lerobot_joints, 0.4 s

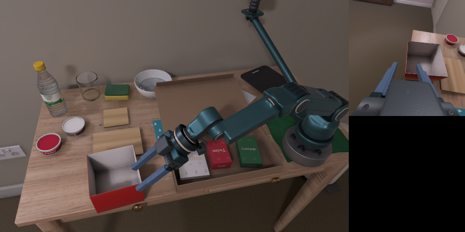R joints 0 57 49 -15 27 19, 567 -65 132, 73 -11 -67, -15 -99 0, 50. Camera 641 259 676, -32 -62 -71, -90 44 2
{"j1.pos": -0.1, "j2.pos": 56.7, "j3.pos": 49.5, "j4.pos": -14.7, "j5.pos": 27.2, "j6.pos": 19.1, "grip.pos": 63}

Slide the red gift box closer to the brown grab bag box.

{"j1.pos": -0.1, "j2.pos": 65.5, "j3.pos": 38.9, "j4.pos": -14.7, "j5.pos": 29.0, "j6.pos": 19.2, "grip.pos": 17}
